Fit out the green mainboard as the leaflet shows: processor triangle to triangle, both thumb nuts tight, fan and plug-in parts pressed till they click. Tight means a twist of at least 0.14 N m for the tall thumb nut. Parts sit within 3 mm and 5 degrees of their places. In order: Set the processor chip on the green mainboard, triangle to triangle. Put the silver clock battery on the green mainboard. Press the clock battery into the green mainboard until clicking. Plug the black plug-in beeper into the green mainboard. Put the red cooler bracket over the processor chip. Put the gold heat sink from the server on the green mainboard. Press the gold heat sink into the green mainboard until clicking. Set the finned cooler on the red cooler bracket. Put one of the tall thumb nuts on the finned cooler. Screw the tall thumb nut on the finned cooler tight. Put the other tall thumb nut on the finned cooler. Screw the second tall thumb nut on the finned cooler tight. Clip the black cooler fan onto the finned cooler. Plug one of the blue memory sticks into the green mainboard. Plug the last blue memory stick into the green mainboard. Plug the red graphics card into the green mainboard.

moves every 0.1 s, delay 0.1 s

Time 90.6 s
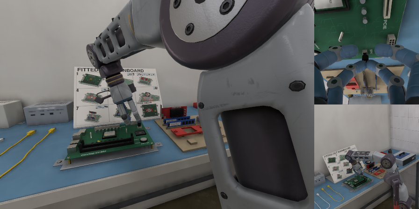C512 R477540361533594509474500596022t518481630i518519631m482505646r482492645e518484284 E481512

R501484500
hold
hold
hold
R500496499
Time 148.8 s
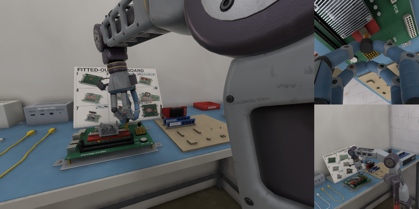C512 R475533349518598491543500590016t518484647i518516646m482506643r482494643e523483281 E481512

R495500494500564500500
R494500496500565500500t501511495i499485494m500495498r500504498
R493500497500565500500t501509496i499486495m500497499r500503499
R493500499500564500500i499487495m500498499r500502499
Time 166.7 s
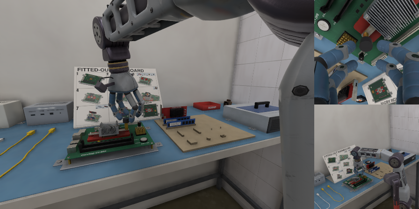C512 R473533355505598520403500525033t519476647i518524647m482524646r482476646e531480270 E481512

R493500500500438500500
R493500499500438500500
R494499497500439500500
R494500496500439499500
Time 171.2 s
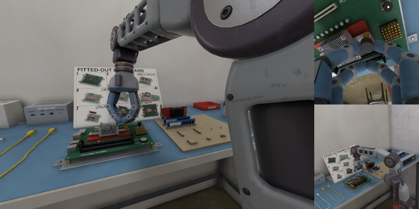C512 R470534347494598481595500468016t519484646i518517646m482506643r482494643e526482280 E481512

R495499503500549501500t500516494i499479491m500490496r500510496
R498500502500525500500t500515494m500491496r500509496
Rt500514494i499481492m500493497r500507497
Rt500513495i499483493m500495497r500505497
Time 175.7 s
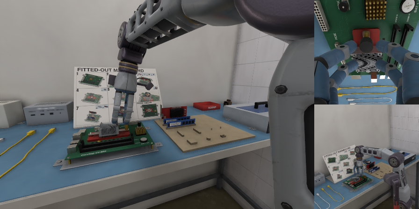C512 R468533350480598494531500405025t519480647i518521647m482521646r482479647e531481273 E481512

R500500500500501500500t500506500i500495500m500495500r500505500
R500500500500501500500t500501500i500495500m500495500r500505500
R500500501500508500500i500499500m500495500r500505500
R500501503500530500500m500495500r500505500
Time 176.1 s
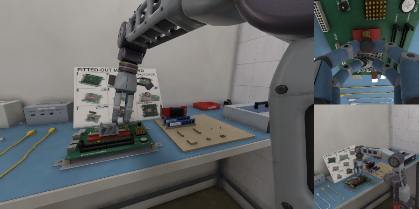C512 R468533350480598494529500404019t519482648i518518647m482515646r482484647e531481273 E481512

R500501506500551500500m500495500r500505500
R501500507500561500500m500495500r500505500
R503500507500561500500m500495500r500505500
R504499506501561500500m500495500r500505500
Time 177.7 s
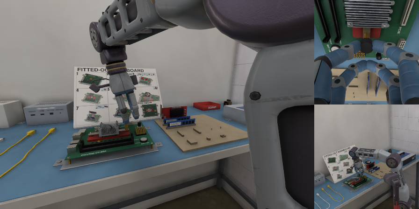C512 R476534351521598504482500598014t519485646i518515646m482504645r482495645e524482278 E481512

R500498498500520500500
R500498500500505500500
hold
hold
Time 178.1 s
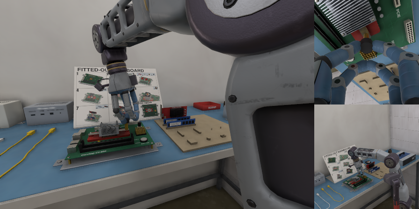C512 R476534350521598498511500599014t519485646i518515646m482504645r482495645e523482279 E481512

R499499497500524501500
R498499494501549501500
R496499494501563500500
R495499495500564500500
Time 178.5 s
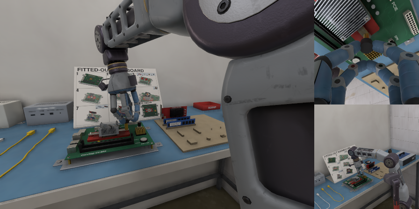C512 R475534349518598490550500586014t519485646i518515646m482504645r482495645e523483281 E481512

R494499496500565501500
R493499497500565501500
R493499498501565500500
R493499500500560500500
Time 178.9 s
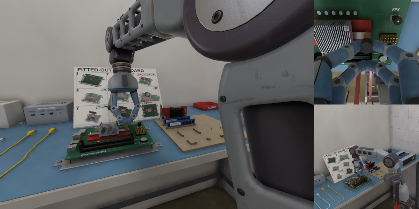C512 R472534347503598479599500515014t519485646i518515646m482504645r482495645e524483282 E481512

R495498500500540500500
hold
hold
hold
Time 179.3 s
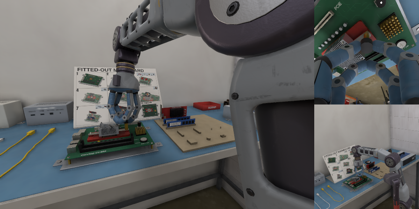C512 R470534347494598480595499469014t519485646i518515646m482504645r482495645e526482280 E481512

R499499500501513500500
R498499501501525500500
R497499501501532500500
R497499502500530500500
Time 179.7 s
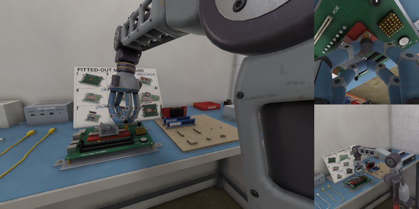C512 R470534348490598482586500450014t519485646i518515646m482504645r482495645e527482278 E481512

R498499501500520500500
R499499500500509500500
hold
hold
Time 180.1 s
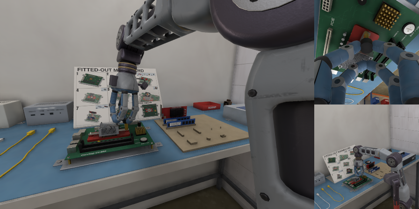C512 R469534348486598485572500431014t519485646i518515646m482504645r482495645e528481277 E481512

R500498499t500526486i500462477m500467476r500534476
R500498499500499500500t500510497i500485495m500487494r500513494
Rt500499500i500500501m500499500r500501500
R500498499500499500500i500501500m500501500r500499500
R500499499500499500500t500500499
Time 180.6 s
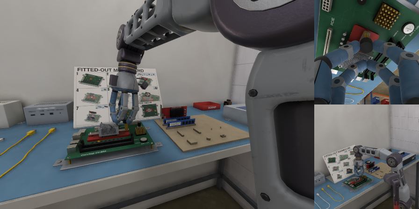C512 R469533348486598485572500431019t519482647i518517647m482506646r482493646e528481277 E481512

R500499500500495500500t500500499i500500499m500500499r500500499
R502499499500477500500t500498499i500502499m500502499r500498499
R504498498500458500500t500494500i500506500m500508500r500492500
R505499498500446500500t500491501i500510500m500515501r500485501
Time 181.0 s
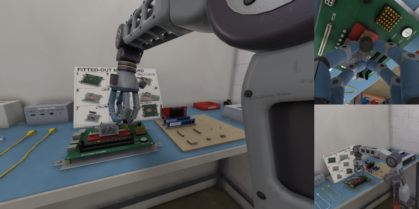C512 R470533347491598481589500455023t519480646i518520646m482509645r482491645e527482279 E481512

R506499499500443500500t500494500i500508500m500514501r500486501
R507500500500443499500t500498500i500503500m500510501
R507500501500443499500t500501500i500499500r500495500
R506500502500443500500t500502500i500497500
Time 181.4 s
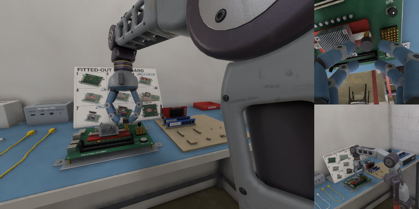C512 R473533347507598481595500531035t519475646i518526647m482523646r482477646e523483282 E481512

R505500503499443500500i500498500
R505500505500443500500m500501500
R504501506500443499500
R503501506500443499500
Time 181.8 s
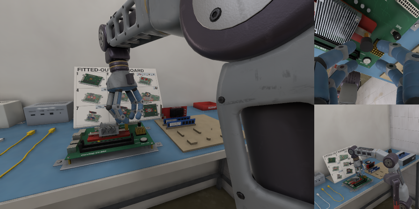C512 R475533349518598491545500589032t519476646i518524647m482524647r482476646e522483281 E481512

R502502506500447499500
R501502504500465500500
R500501502500485500500
hold
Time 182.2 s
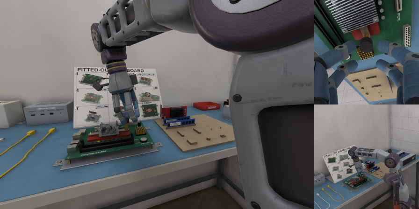C512 R476533350521598501495500600032t519476646i518524647m482524647r482476646e524482277 E481512

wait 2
Rt500503500i500497500m500497500r500503500
R500500500500501500500t500504500i500495500m500495500r500505500
Rt500504500
R500500500500501500500t500504500i500495500m500495500r500505500
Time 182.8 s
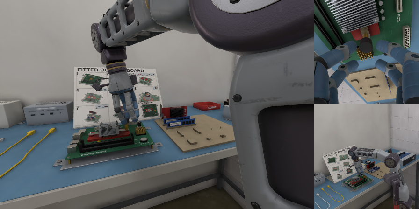C512 R476533351521598501496500600026t519479646i518521647m482521647r482479646e524482278 E481512

R500500500500501500500t500504500i500495500m500495500r500505500
Rt500504500i500495500m500495500r500505500
R500500500500501500500t500499500i500495500m500495500r500505500
Ri500500499m500495500r500505500
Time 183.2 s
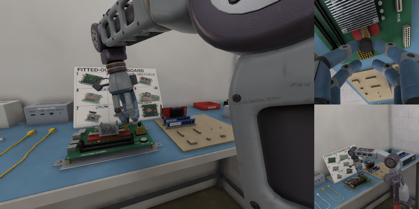C512 R476533351521598501497500600019t519482647i518517647m482515647r482485647e524482278 E481512

R500500500500501500500m500495500r500505500
R500500499500501500500i500501499m500495500r500505500
R500500499500502500500m500495500r500505500
Rm500495500r500505500
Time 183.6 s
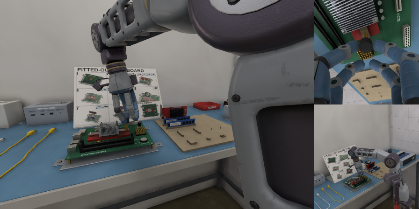C512 R476533351521598501498500600021t519480646i518518646m482510647r482490647e524482278 E481512

Ri500501500m500495500r500505500
R500500500500504500500t500513495i500482493m500483491r500517491
R500500498500520501500t500526487i500464480m500466476r500534476
R499500496500538501500t500534479i500453467m500456461r500544461
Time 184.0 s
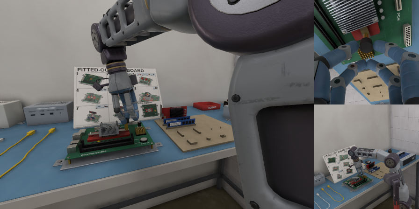C512 R476534351521598499504500600017t518483646i518516646m482505646r482495646e523482279 E481512

R498500494500549500500t500533480i500455468m500457463r500542463
R497499494500551500500i500456469m500458464r500542464
R496499495500551500500t501532481
R495499495500551500500
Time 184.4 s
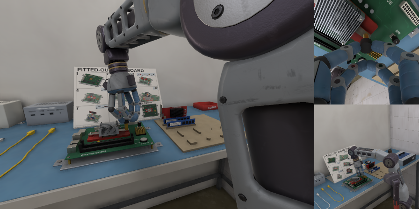C512 R475534348516598487564500577014t517485645i518515645m482505645r482496645e522483282 E481512

R495499496500551500500
R495499497500548501500
R496499498500532501500
R498499499500514500500
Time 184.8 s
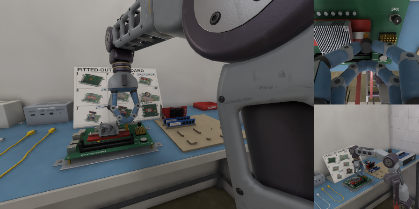C512 R473534347505598479598500522014t517485645i518515645m482505645r482496645e524483282 E481512

hold
hold
Rt501525487i499464479m500466475r500534475
Rt500509497i500486495m500487494r500513494
R499499500501499500500t500499500i500500501m500499500r500500501
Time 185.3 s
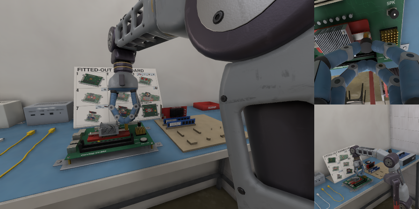C512 R472534347504598479599500516015t517484645i518515645m482505645r482495645e524483282 E481512

Rm500501500r500499500
R500499499t500499499i500500499
R500499499500499501500i500499499m500500499r500500499
R500496500t500497500i500501499m500502499r500498499
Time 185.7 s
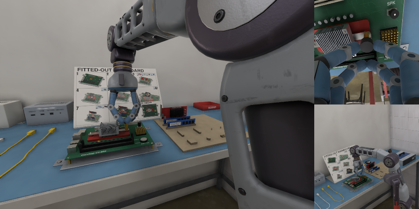C512 R472533347504598480599500517020t517483645i518518646m482507646r482493646e524483282 E481512

R500492500t501493501i500506500m500508500r500492500
R500483500t501490502i500510500m500514501r500485501
R500478500t501492501i500509500m500516501r500484501
R500483500t501496501i500504501
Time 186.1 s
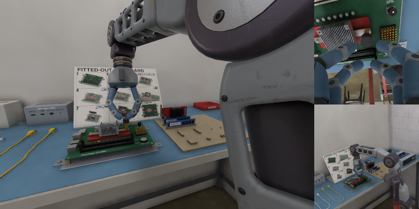C512 R472527347503598480598500518037t518473646i518526646m482519646r482481646e524483282 E481512

Rt501500500i500499500r500494500
hold
Rt500502500i500498500
hold
R502490502500496504500t500503500i500498500m500499500r500501500
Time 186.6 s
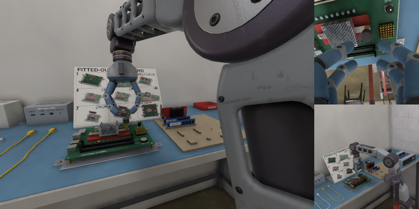C512 R472526347503598480598500518036t519474646i518526646m482525646r482475646e523483283 E481512

R506474505500489512500t500503499i500496499m500495499r500505499
R518467513502485520500t500509497i500487496m500486496r500514496
R533476525505484527500t500501500i500499500m500499500r500501500
R545488535510486529500m500503501r500497501
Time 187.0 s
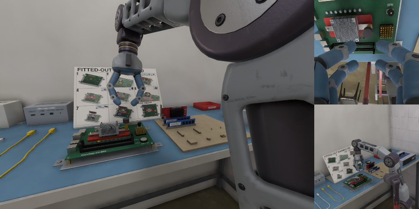C512 R476516351488597481593518532022t519480645i518518644m482517645r482483645e529482282 E481512

R549495540514488528500t500496502m500507502r500493502
R549499540517490526500i500503501
R548502540520492524500
R547504540522492521500
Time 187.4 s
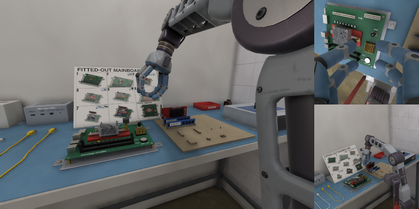C512 R494514367453588494574543552030t519477647i518523646m482523646r482477646e538481279 E481512

R545505541524493519500
R543507544525493517500
R541507546526492515500
R537510550525491513500
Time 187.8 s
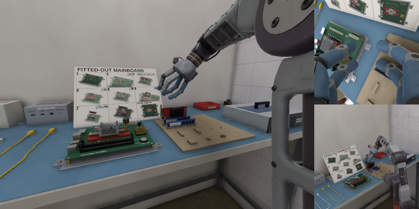C512 R512515385431571514556540572031t519477647i518523646m482523646r482477646e543482283 E481512

R532512552524491512500
R525514555523489511500
R519516557521487509500
R512520558519486508500
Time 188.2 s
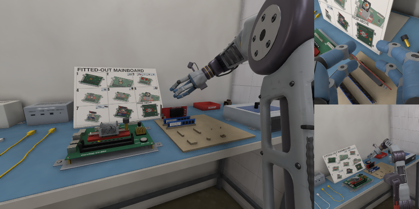C512 R524520406418552523539522589031t519477647i518523646m482523646r482477646e552489303 E481512

R505522559517487509500
R493526554515489508500
R477529544512491506500
R465528530508495504500
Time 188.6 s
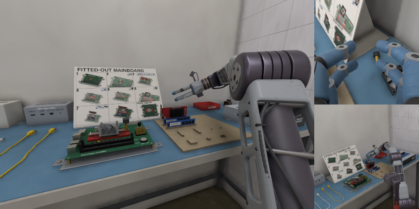C512 R524529428409538519522504598031t519477647i518523646m482523646r482477646e556505326 E481512

R463525518
R473516507
R486508502500500500500
hold
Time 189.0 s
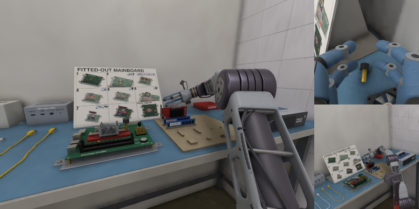C512 R511537435408535518519500598031t519477647i518523646m482523646r482477646e552508330 E481512

hold
hold
R494509498498504492500
R489518497496508485500
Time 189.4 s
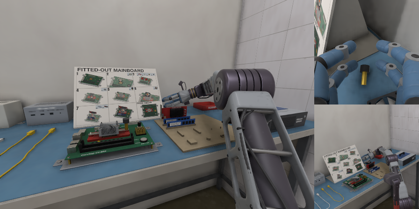C512 R511539435409538519520500598031t519477647i518523646m482523646r482477646e552507329 E481512

R489520497497507487500
R497519499
R500512500
hold
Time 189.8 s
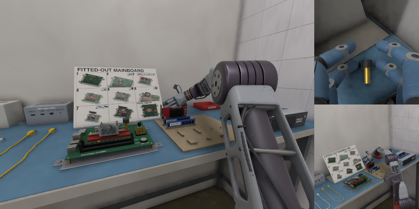C512 R508546434415548523526500597031t519477647i518523646m482523646r482477646e549503326 E481512

hold
R500500500
hold
Rm500488500r500512500
Rm500484496r500516496
Rm500484496r500516496
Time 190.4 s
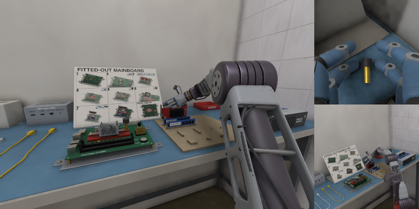C512 R508546434416548523526500597031t519476647i518523646m482517647r482483647e549503326 E481512

Rm500482492r500518492
Rm500481492r500519492
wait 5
R506486499
R514473497
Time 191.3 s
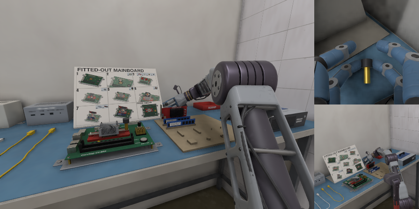C512 R509545434415548523526500597031t519476647i518523646m482516646r482484646e549503326 E481512

R530466490499499499500
R544472483499498499500
R555479477499497499500
R557487473500496499500
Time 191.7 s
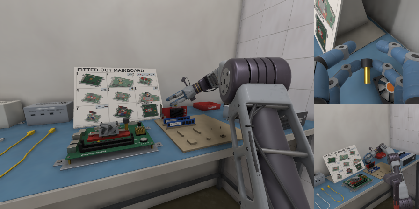C512 R525533428416549521524500597031t519476647i518523646m482516646r482484646e555502323 E481512

R553494466499496499500
R548498458499497500500
R541503451499497500500
R536506446500497500500
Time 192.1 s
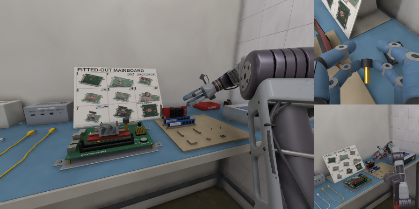C512 R544532413415550517520501598031t519476647i518523646m482516646r482484646e562497314 E481512

R530510443500497499500
R527513445
R519520457
R512525473500498500500
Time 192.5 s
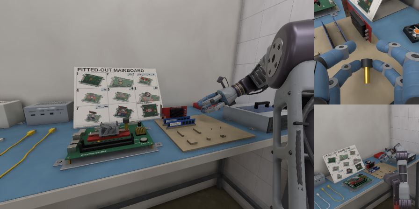C512 R556537392415550516518500598031t519476647i518523646m482516646r482484646e563490300 E481512

R505519487
hold
hold
R500500501499500499500
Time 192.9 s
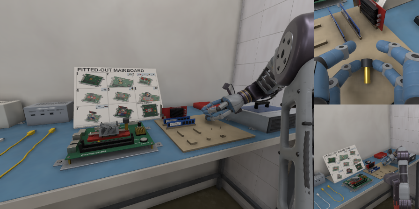C512 R557541388415550515517500599031t519476647i518523646m482516646r482484646e563490299 E481512

hold
hold
R500501500
R500502500
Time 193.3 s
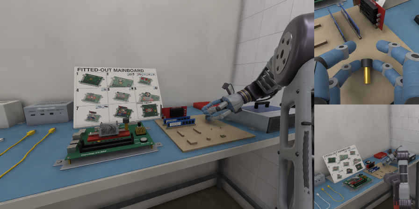C512 R557542389415551514517500599031t519476647i518523646m482516646r482484646e563490299 E481512

R500503500
R500504500
R500505500
R500506500
